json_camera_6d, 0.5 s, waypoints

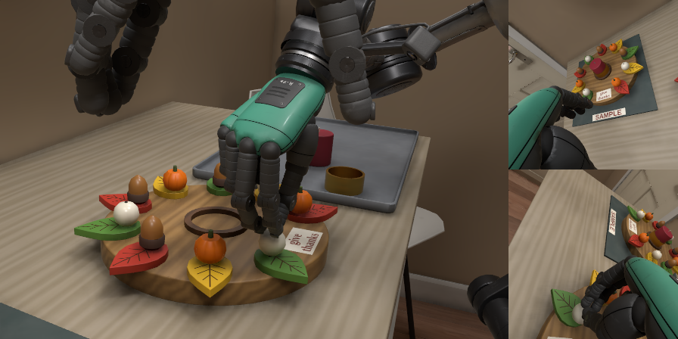R 18 48 522, -6 95 32, -61 22 -76, 0, tips 16 42 122, 23 54 124, 6 57 124, -10 40 65, -21 39 59. L -9 -38 263, -6 94 32, 100 8 -4, 96, tips 15 12 123, 21 -106 124, 4 -106 125, -13 -107 122, -28 -104 102. Base. Camera 282, 6 -94 -32
{"right": {"position": [0.018, 0.048, 0.522], "rotation": [0.791, 0.240, -0.562, -0.609, 0.221, -0.762], "gripper": 0.000, "thumb": [0.016, 0.042, 0.122], "index": [0.023, 0.054, 0.124], "middle": [0.006, 0.057, 0.124], "ring": [-0.010, 0.040, 0.065], "little": [-0.021, 0.039, 0.059]}, "left": {"position": [-0.009, -0.038, 0.263], "rotation": [0.066, -0.320, 0.945, 0.996, 0.076, -0.044], "gripper": 0.096, "thumb": [0.015, 0.012, 0.123], "index": [0.021, -0.106, 0.124], "middle": [0.004, -0.106, 0.125], "ring": [-0.013, -0.107, 0.122], "little": [-0.028, -0.104, 0.102]}, "base": [0.000, 0.000, 0.000]}

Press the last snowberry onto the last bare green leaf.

{"right": {"position": [0.019, 0.050, 0.523], "rotation": [0.791, 0.241, -0.562, -0.608, 0.213, -0.765], "gripper": 0.000, "thumb": [0.016, 0.041, 0.123], "index": [0.023, 0.054, 0.124], "middle": [0.006, 0.057, 0.124], "ring": [-0.010, 0.040, 0.063], "little": [-0.021, 0.040, 0.057]}, "left": {"position": [-0.009, -0.038, 0.263], "rotation": [0.066, -0.320, 0.945, 0.996, 0.076, -0.044], "gripper": 0.096, "thumb": [0.015, 0.012, 0.123], "index": [0.021, -0.106, 0.124], "middle": [0.004, -0.106, 0.125], "ring": [-0.013, -0.107, 0.122], "little": [-0.028, -0.104, 0.102]}, "base": [0.000, 0.000, 0.000]}
